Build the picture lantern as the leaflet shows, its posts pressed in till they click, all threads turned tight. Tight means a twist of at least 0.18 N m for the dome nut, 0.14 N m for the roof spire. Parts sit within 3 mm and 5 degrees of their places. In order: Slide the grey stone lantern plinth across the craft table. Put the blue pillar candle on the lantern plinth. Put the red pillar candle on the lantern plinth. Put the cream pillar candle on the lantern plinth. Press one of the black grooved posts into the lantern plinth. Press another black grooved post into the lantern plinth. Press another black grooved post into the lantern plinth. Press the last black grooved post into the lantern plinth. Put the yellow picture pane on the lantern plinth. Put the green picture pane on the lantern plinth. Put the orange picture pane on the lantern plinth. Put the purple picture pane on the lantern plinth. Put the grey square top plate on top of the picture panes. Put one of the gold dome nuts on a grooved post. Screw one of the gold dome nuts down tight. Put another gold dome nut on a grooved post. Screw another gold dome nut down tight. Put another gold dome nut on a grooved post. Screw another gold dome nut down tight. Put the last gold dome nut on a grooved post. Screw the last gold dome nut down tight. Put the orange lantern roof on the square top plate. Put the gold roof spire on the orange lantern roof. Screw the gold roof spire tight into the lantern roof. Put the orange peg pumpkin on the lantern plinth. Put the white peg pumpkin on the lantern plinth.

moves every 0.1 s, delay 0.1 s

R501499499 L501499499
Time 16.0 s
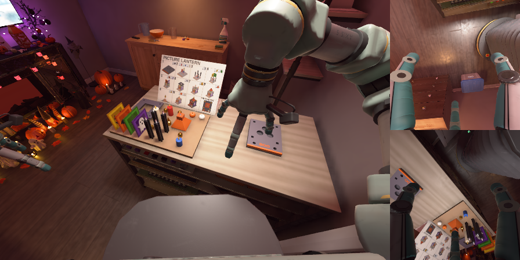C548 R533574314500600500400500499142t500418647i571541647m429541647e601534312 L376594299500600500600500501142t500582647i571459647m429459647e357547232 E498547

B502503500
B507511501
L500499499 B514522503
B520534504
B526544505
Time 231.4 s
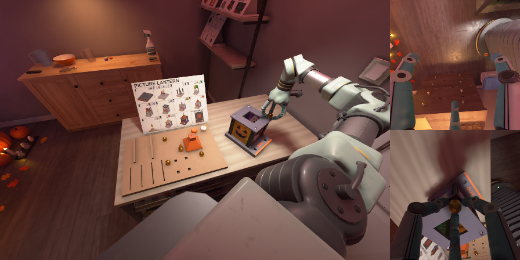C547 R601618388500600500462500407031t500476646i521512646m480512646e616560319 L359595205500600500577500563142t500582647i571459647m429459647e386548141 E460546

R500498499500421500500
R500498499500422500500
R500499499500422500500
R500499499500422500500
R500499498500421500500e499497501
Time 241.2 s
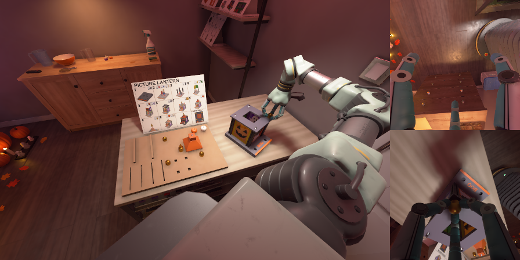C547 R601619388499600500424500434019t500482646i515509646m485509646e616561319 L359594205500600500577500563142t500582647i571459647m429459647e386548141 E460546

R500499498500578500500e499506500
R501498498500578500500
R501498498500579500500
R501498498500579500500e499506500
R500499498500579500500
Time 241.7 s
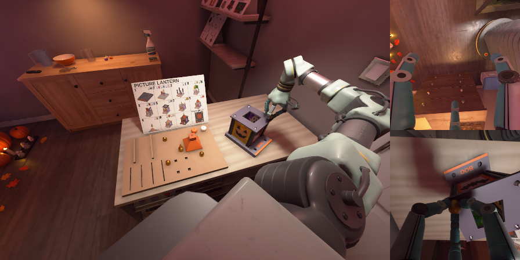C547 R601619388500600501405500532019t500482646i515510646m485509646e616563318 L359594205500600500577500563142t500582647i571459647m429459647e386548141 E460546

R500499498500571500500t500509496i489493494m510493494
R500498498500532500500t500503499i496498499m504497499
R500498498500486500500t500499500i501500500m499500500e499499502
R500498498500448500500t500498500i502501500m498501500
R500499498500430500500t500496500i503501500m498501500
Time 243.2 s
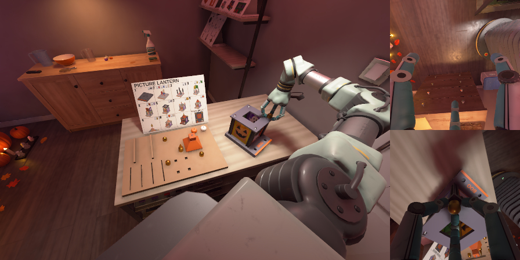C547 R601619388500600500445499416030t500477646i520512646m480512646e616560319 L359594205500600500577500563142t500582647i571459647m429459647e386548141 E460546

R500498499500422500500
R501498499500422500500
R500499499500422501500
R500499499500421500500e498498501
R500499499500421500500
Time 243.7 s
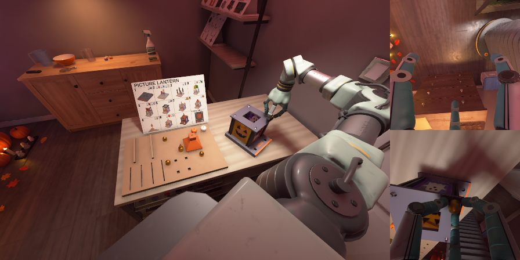C547 R601619388500600499545499411031t500476646i520512646m480512646e616558319 L359594205500600500578500563142t500582647i571459647m429459647e386548141 E460546

R500498499500421500500
R500498499500422500500
R500498499500422500500t500503500i497498500m503498500e500497499
R500499499500422501500t500504500i496498500m504498500
R501499499500425501500
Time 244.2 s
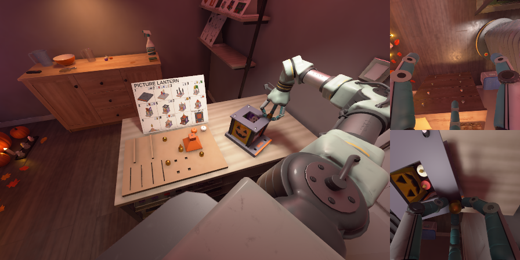C547 R601619388501600499600499494030t500477646i520512646m480512646e616557319 L359595205500600500577500563142t500582647i571459647m429459647e386548141 E460546

R501499499500445500500t500504500i496498500m504498500
R500498499500467500500t500504500i501500500m504497500
Rt500499500i500499500m502499500
Rt500503498i493495497m506497497
Rt500507497i487492494m511494494
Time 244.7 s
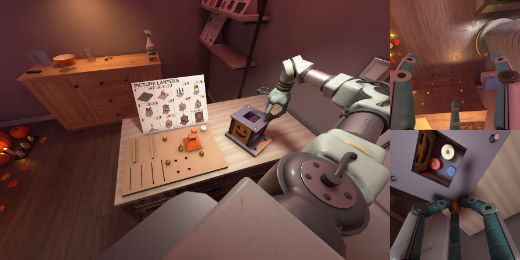C547 R601619388501600500581500559023t500481647i518511647m484509647e616556319 L359594205500600500577500563142t500582647i571459647m429459647e386548141 E460546

Rt500505498i492495496m507496496
R500498499500504500500t500506497i490494495m509495495
R500498498500524500500t500507497i489494494m511494494e499503500
R500498498500546500500
R500498498500565500500
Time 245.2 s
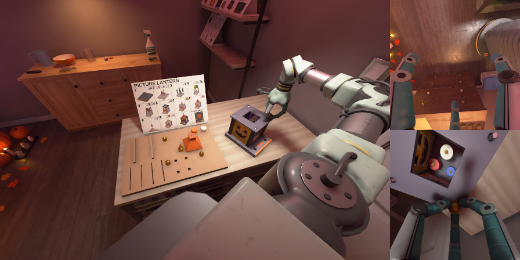C547 R601619388501600499586500551020t500482646i516509646m485509646e616556319 L359594205500600500578500563142t500582647i571459647m429459647e386547141 E460546

R500498499500574500500
R500498499500577500500t500507497i487494494e499505501 Le498501501
R500498499500578500500t500509496i486494493m512492493
R500498498500578500500t500510495i484493492m514491492
R500498498500578499500t500511495i483493491
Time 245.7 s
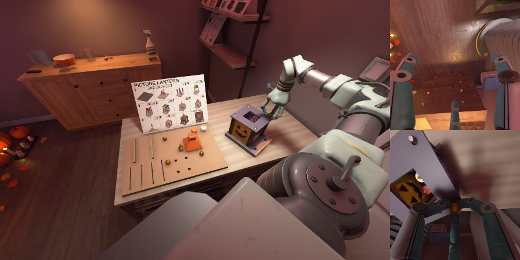C547 R601619388500600499591500458020t500482646i516509646m485509646e616558319 L359594205500600500577500563142t500582647i571459647m429459647e386548141 E460546

R500498498500578499500
R500498498500579500500e499504500
R500498498500579500500
R500498498500579500500
R500498498500578500500e499507500
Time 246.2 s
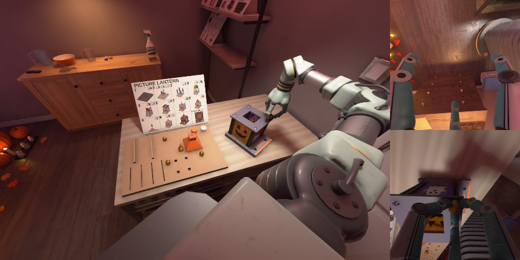C547 R601619388499600499509500400020t500482645i516509646m485508646e616559319 L359594205500600500578500563142t500582647i571459647m429459647e386548141 E460546

R500498498500578500500
R500498498500578500500
R500498498500579500500
R500498498500579500500
R500498498500579500500e499505501
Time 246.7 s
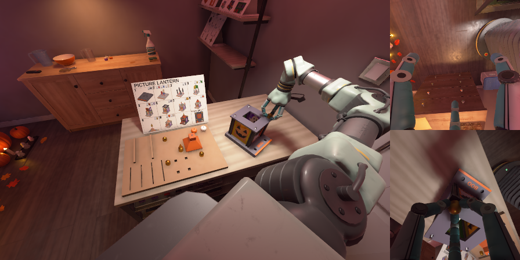C547 R601619388499600500419500442019t500482645i516509646m485508646e616561318 L359594205500600500577500563142t500582647i571459647m429459647e386548141 E460546

R500498499500578500500
R500498499500578500500
R500498499500578500500e498507501
R500498498500579500500
R500498498500579500500
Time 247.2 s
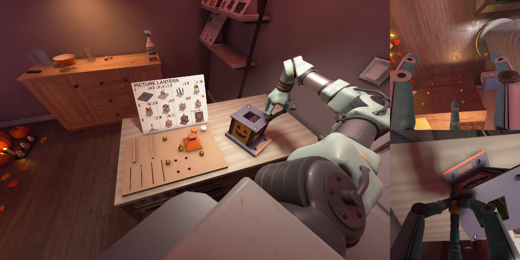C547 R601619388500600501409500541019t500482645i515509646m485508646e616562318 L359594205500600500577500563142t500582647i571459647m429459647e386548141 E460546

R500498498500571500500t500508497i488495495m512494494
R500498498500532500500t500503499i496498498m504498498
R500498498500487500500t500499500i501500500m499500500e499500502
R500498499500449500500t500498500i502501500m498501500
R500498499500430500500t500496500i503501500m498501500
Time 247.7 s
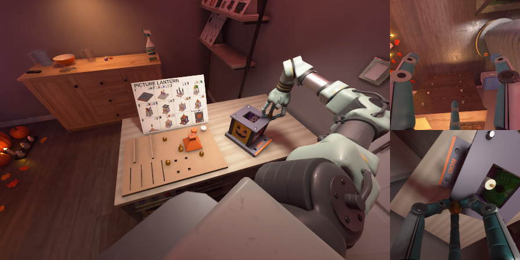C547 R601619388500600500442500581022t500481646i516510646m483509647e616564319 L359594205500600500577500563142t500582647i571459647m429459647e386548141 E460546

R500499499500423500500
R500499499500422500500t500499500e500494501
R500499499500422500500
R501498499500422500500t500499500m498501500
R501498499500421500500i501501500e499496502
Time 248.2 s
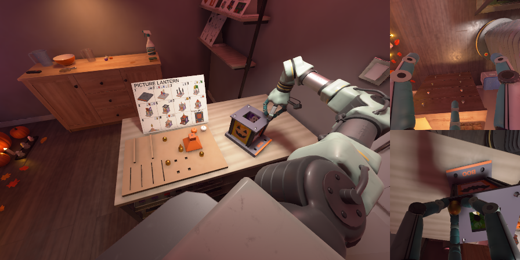C547 R601619388500600500400500494027t500479646i519511646m481510646e616562319 L359594205500600500577500563142t500582647i571459647m429459647e386548141 E460546

R501498499500421500500
R500498499500421500500t500499501m499501500
R500499499500422500500t500499501i501500500
R500499499500422500500e499497501
R500499499500422500500t500499500
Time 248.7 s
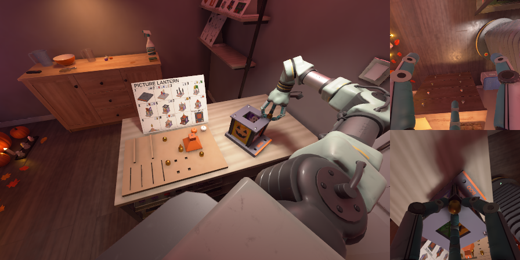C547 R601619388500600500455500411031t500477647i520512646m479511647e616560319 L359595205500600500577500563142t500582647i571459647m429459647e386548141 E460546

R500498499500422500500
R500498499500421500500
R500498499500421500500
R500499499500421500500e498498502
R500499499500422500500
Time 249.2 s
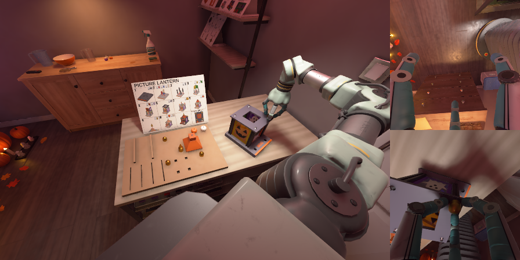C547 R601619388500600499555499416031t500476646i520512646m479511647e616558319 L359594205500600500577500563142t500582647i571459647m429459647e386548141 E460546

R500499499500422501500
R501498499500422500500
R501498498500422500500t500504500i497498500m504498500
R501498499500421500500t500505500i496498500e499498500
R500499499500425500500m504498500
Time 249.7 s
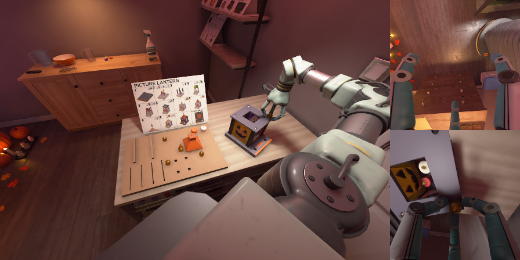C547 R601619388501600500600499505029t500478647i519511646m481511647e616557319 L359594205500600500577500563142t500582647i571459647m429459647e386548141 E460546

R500499499500445500500t500505500i496498500m505498500
R500499499500468500500t500505500i501500500m504498500
Rt500504498i494496497m506497497
Rt500507496i489494494m511494494
R501499499500499500500t500508495i488493494m512494493
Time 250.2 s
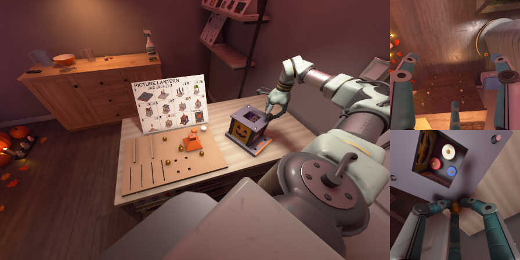C547 R601619388501600500580500560021t500482647i517510646m484509647e616556319 L359594205500600500577500563142t500582647i571459647m429459647e386548141 E460546

Ri489494495m511495494
hold
R500498499500504500500
R500498499500523500500
R500498499500546500500
R500498499500565500500e499504501 Le498501501
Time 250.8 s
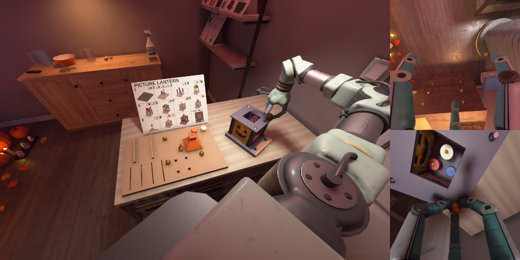C547 R601619388501600500586500552020t500482646i516508646m485509646e616556319 L359594205500600500578500563142t500582647i571459647m429459647e386548141 E460546

R501498499500574500500i489497495m510494495
R501497499500577500500i487497494m510493494
R501497498500578500500t500509496i486496494m512491493
R501497498500578500500t500511495i484495493m514491492e499504500
R500497498500578500500
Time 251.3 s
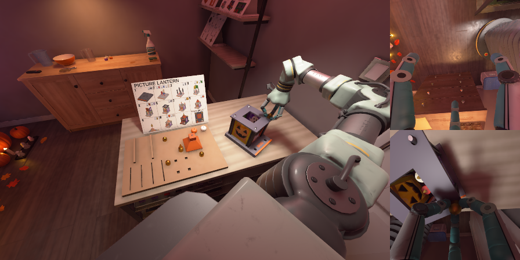C547 R601620388500600499591500458020t500482646i516508646m485509646e616558319 L359594205500600500578500563142t500582647i571459647m429459647e386548141 E460546

R500497498500578500500
R500497498500578500500i484496493
R500497498500579500500e499504500
R500497498500579499500
R500497498500579500500
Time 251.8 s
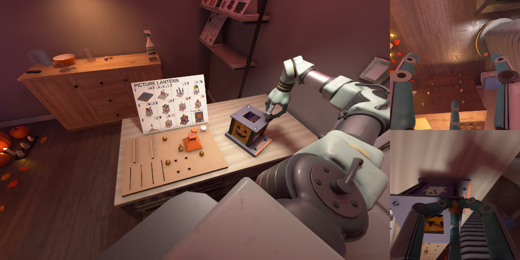C547 R601619388499600499510499400019t500482646i515508646m484508646e616559319 L359594205500600500578500563142t500582647i571459647m429459647e386548141 E460546

R500497498500578500500m515491491
R500497498500578500500e499506500
R500497498500578500500
R499497498500579500500
R499497498500579500500
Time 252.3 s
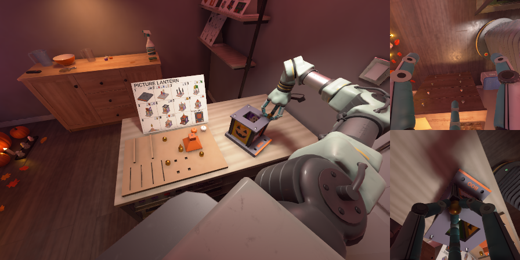C547 R601620388499600500419499441019t500482646i515508646m484508646e616561318 L359594205500600500577500563142t500582647i571459647m429459647e386548141 E460546

R499497498500579500500e499505500
R500497499500578500500
R500497499500578500500
R500497499500578500500e498506502
R500497499500578500500
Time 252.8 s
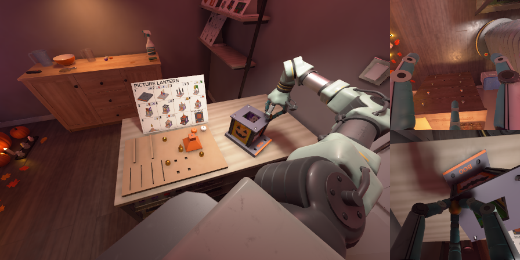C547 R601620388500600500409500541019t500483646i515509646m484509646e616563318 L359594205500600500578500563142t500582647i571459647m429459647e386548141 E460546

R500497499500571500500t500508497i488497495m511492494
R500497499500534500500t500503499i496499498m504497498
R500497499500491500500t500499500i501500500m499500500
R500497499500454500500t500498500i502501500m498501500e499497502
R500498499500436500500t500497500i502502500m497502500
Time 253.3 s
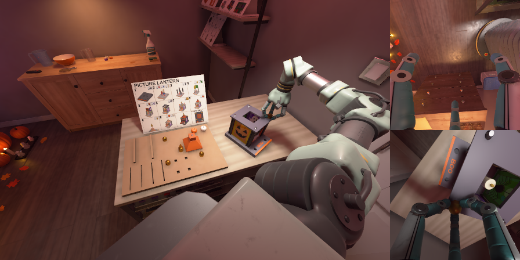C547 R601619388500600500443500582022t500481646i517509646m483509647e616564319 L359594205500600500577500563142t500582647i571459647m429459647e386548141 E460546

R500498499500430500500i502501500
R500499498500429500500
R500498498500428500500t500498500i502501500m499501500
R500498498500428500500i502501500m499501500e500498499
R500498499501428500500t500498500
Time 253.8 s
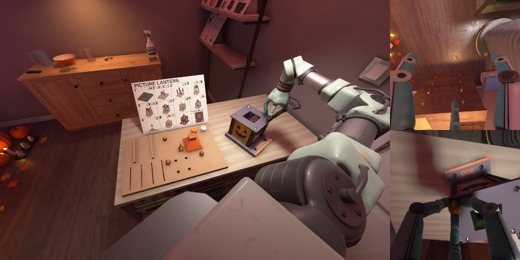C547 R601619388500600500400500504028t500478646i519511646m480511646e616562319 L359594205500600500577500563142t500582647i571459647m429459647e386548141 E460546

R501498499501428500500
R501499499500428500500
R501498499500428500500
R500498499500428500500e499496501
R500498499500428500500
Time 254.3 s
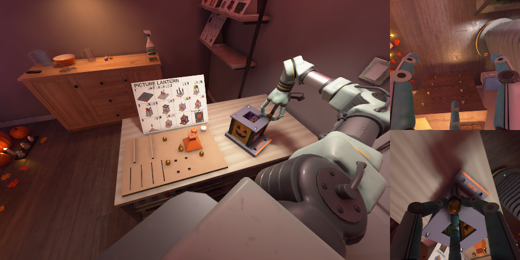C547 R601619388500600500439500420031t500477646i520512646m480511647e616560319 L359594205500600500578500563142t500582647i571459647m429459647e386548141 E460546

R500498499500428500500
R500499499500428500500
R500498499500428500500e499498500
R500498499500428500500
R500498499500428500500
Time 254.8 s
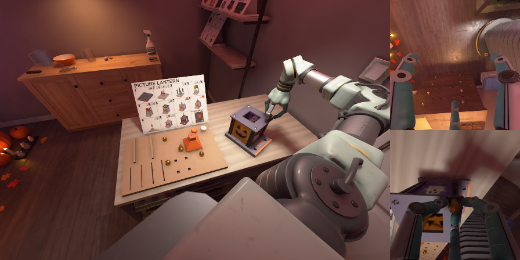C547 R601619388500600499530499405031t500477646i520512646m480511647e616559319 L359594205500600500577500563142t500582647i571459647m429459647e386548141 E460546

R501498499500432500500
R500499499500450500500
R500498499500470500500
hold
hold
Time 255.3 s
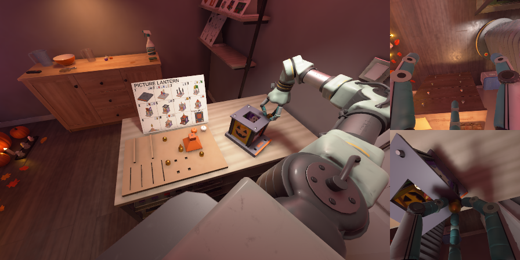C547 R601619388500600499586499448031t500477646i520512646m480511647e616558319 L359594205500600500577500563142t500582647i571459647m429459647e386548141 E460546

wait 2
R501499499
R501501499
R501504499
R500506499
R500505499
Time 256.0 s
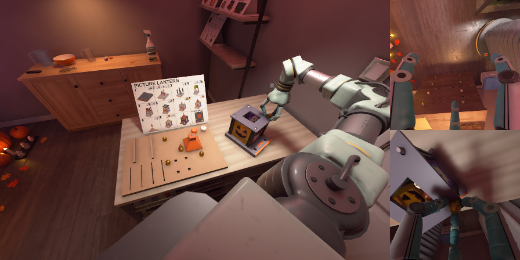C547 R601620388500600499587499450031t500477646i520512646m480512646e616558319 L359594205500600500577500563142t500582647i571459647m429459647e386548141 E460546

R501498499
R501498499500500500500t500498501m499500501
hold
hold
hold
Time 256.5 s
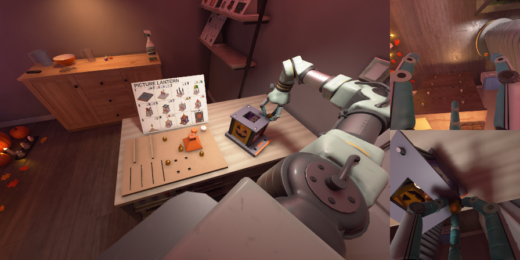C547 R601619388500600499586499450031t500476646i520512646m479512647e616557319 L359594205500600500577500563142t500582647i571459647m429459647e386548141 E460546

hold
R500497499
R500495499t500504500i497498500m504498500
Rt500505500i496498500m505497500
Rt500505500i496498500
Rt500505500i496498500m505497500
Rt500501499i499499499m502499499
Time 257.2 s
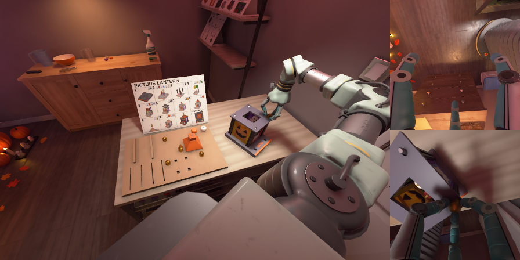C547 R601619388500600499586499450024t500480647i518510647m483510647e616557319 L359594205500600500578500563142t500582647i571459647m429459647e386548141 E460546

Rt500506497i493496496m508496496
Rt500510495i487492493m514492492
Rt500513494i483491491m517491490
Rm516491491
Ri485491492
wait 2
R500497499500519500500
R500497499500539500500
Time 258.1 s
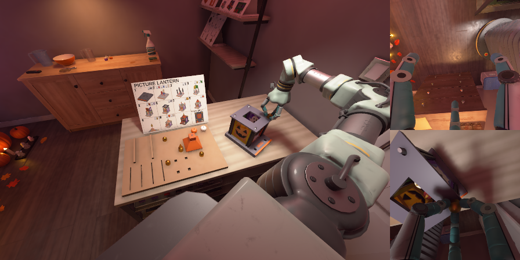C547 R601619388500600499586499450020t500482646i516509646m485508646e616557319 L359594205500600500577500563142t500582647i571459647m429459647e386548141 E460546

R500497499500555500500
R500497499501562500500
R500497499501564500500e499505499
R501497498501564500500
R501497498500565500500
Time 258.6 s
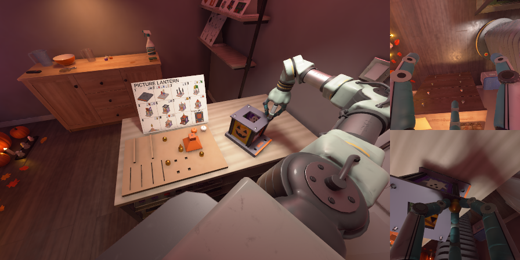C547 R601619388500600499540500408020t500482646i516509646m485509646e616557319 L359594205500600500577500563142t500582647i571459647m429459647e386548141 E460546

R501497498500564500500
R501497499500559500500
R501497499500554500500
R501497498500550500500
R501497498500548500500e499504500
